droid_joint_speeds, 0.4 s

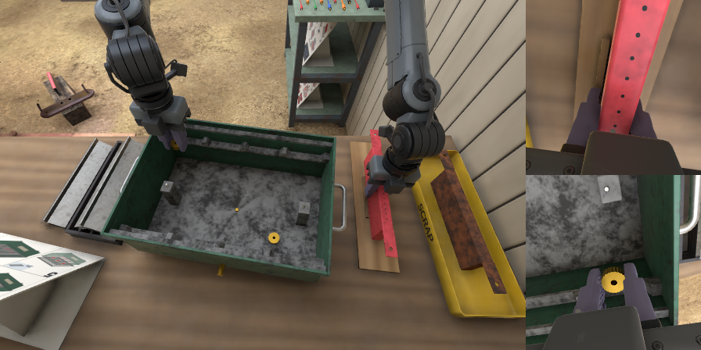R joints -36 8 -7 118 -17 -81 32, 209 -210 170, 0 0 -100, -8 -100 0, 24. L joints -26 -6 9 90 2 -64 -13, 227 274 44, 0 0 -100, -2 -100 0, 28. Torso joints 763. Base. Camera 558 24 640, -51 -6 -86, -9 100 -1

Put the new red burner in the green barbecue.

[0.00, 0.00, 0.00, 0.00, 0.00, 0.00, 0.00, 1.00, -0.12, -0.01, -0.02, 0.35, 0.01, -0.23, 0.00, 1.00, 0.001, 0.000, 0.000, 0.000]
